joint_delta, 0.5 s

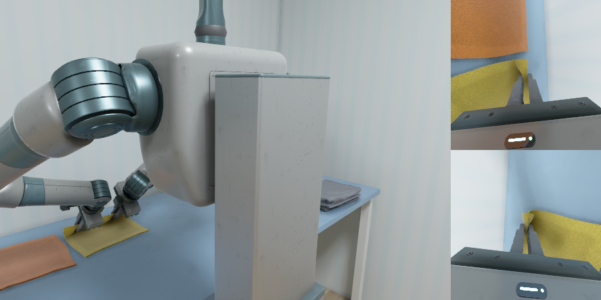R joints 77 16 -125 98 17 -68 29, 686 -65 35, 73 0 -68, -68 0 -73, 10. L joints 61 24 -102 99 10 -73 8, 683 76 36, 73 0 -69, 69 0 73, 13. Torso joints 815. Base. Camera -443 455 563, 69 -69 -22, -71 -71 1

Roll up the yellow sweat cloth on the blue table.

R415498499496292379558499 L439493467495277450587497 B500500500
